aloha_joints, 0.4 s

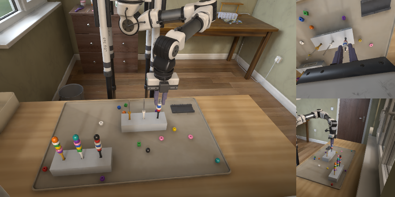R joints -72 105 92 117 -103 -81 -44, 662 94 919, 0 0 -100, 0 100 0, 18. Torso joints 615. Base. Camera 1180 -34 1366, -76 12 -63, 11 99 5
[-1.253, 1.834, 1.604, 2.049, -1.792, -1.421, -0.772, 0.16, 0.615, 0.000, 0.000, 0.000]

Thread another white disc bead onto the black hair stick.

[-1.252, 1.834, 1.605, 2.048, -1.791, -1.421, -0.773, 0.32, 0.615, 0.000, 0.000, 0.000]
